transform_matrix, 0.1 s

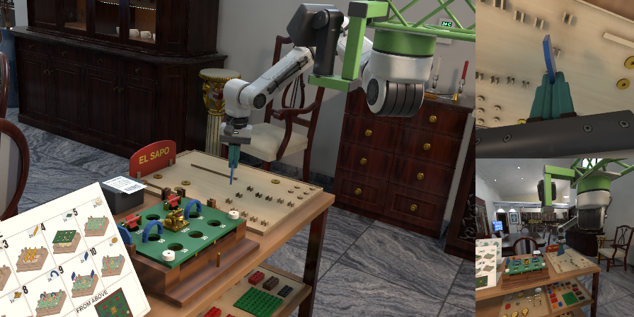R 789 -27 143, 0 0 -100, 88 48 0, 5. Base. Camera -2 1268 720, 48 -80 -35, -84 -54 8
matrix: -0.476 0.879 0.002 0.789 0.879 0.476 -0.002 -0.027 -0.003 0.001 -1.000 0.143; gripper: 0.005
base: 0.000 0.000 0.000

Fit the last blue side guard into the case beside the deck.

matrix: -0.608 0.794 0.002 0.789 0.794 0.608 -0.002 0.002 -0.003 0.001 -1.000 0.150; gripper: 0.000
